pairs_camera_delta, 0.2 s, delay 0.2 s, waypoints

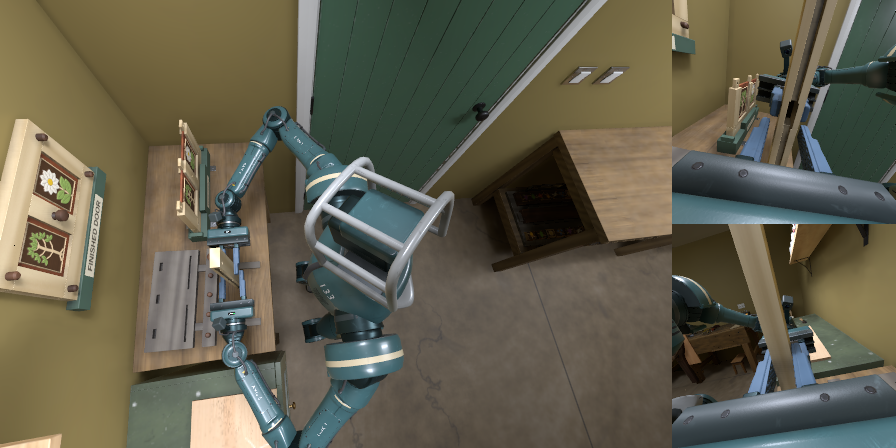R -294 130 837, 14 94 -32, -98 9 -16, 22. L -296 148 863, -13 -94 32, 98 -8 17, 40. Base. Camera 1132, 13 -34 -93

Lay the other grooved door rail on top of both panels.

R: position x=-11 y=-49 z=+11 rotation rx=+0.0 ry=-0.2 rz=+0.5 grip=-12 | L: position x=+0 y=+1 z=+0 rotation rx=-0.5 ry=+0.6 rz=+0.0 | base forward=+0 left=-1 turn_left=+0.0
